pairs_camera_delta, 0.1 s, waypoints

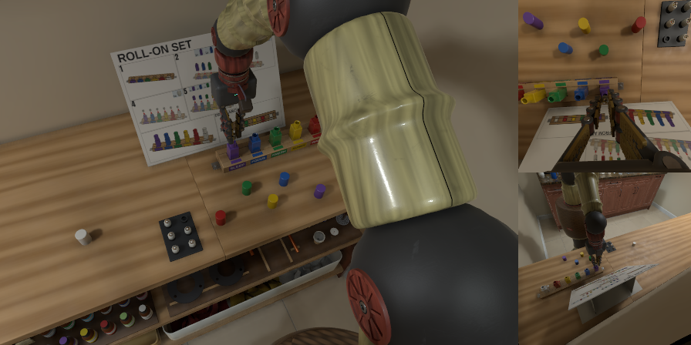R -65 -103 890, -6 57 82, -92 28 -27, 13. Base. Camera 796, 6 -57 -82

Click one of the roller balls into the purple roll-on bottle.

position x=+0 y=+3 z=+5 rotation rx=+0.0 ry=-0.3 rz=-0.5 grip=-6 | base forward=+0 left=+0 turn_left=+0.0
